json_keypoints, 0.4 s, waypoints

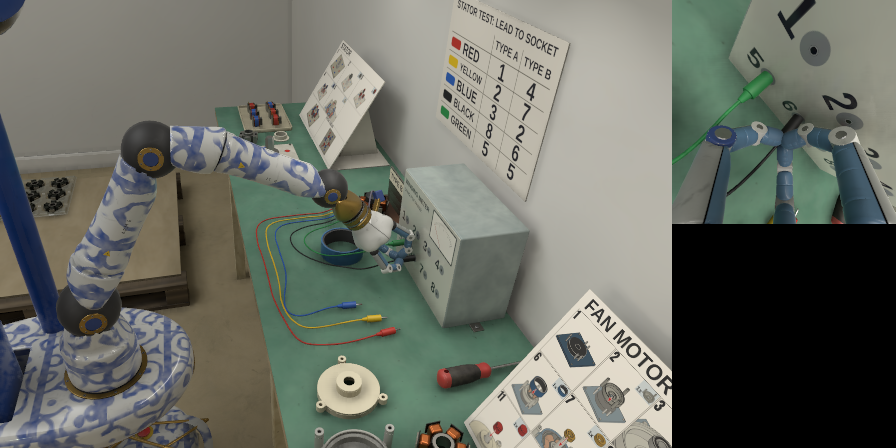R 688 3 835, 66 -5 -75, 29 -90 32, 0, tips 0 -9 133, 5 3 130, -8 6 133. Base. Camera 282 -843 1539, 24 80 -56, 96 -26 4
{"arm": {"points": [608.9, 9.5, 925.2, 685.4, 12.7, 832.2, 691.4, -5.7, 838.8], "thumb": [0.0, -9.4, 133.0], "index": [4.7, 2.8, 129.5], "middle": [-8.0, 5.8, 133.4]}, "base": [0.0, 0.0, 0.000]}

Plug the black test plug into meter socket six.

{"arm": {"points": [606.8, 9.7, 924.8, 683.0, 13.8, 831.6, 689.6, -6.5, 838.8], "thumb": [0.0, -12.9, 131.3], "index": [11.0, 6.5, 131.1], "middle": [-10.4, 6.2, 130.9]}}
